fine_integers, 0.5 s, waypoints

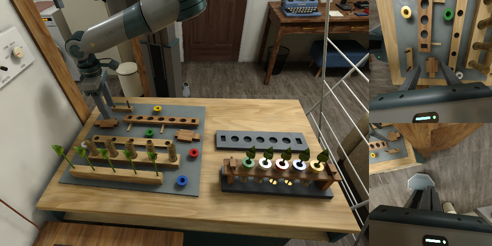R 373 -142 1259, 0 0 -100, 0 -100 0, 2. L 594 193 971, -1 0 -100, 87 49 -1, 66. Base. Camera 998 744 1485, -62 -33 -71, -43 90 -5
37305,-14231,125939,31389,-26,-19,200,59438,19304,97057,-15875,-27009,27,6582,0,0,0

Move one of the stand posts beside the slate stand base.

37312,-14253,125933,31389,-26,-27,600,60653,17084,94588,-17417,-26117,-88,6582,-1,-14,1
